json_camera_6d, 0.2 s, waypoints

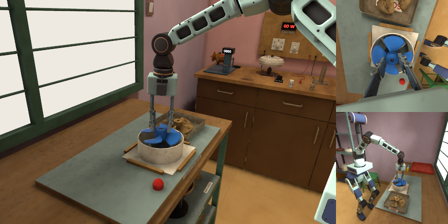R -24 47 871, -4 92 38, 100 6 -4, 40. Base. Camera 510, 4 -92 -39
{"arm": {"position": [-0.024, 0.047, 0.871], "rotation": [0.058, -0.380, 0.923, 0.997, 0.063, -0.037], "gripper": 0.040}, "base": [0.000, 0.000, 0.000]}

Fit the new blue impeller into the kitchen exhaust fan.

{"arm": {"position": [-0.024, 0.052, 0.873], "rotation": [0.059, -0.380, 0.923, 0.997, 0.063, -0.038], "gripper": 0.033}, "base": [0.000, 0.000, 0.000]}
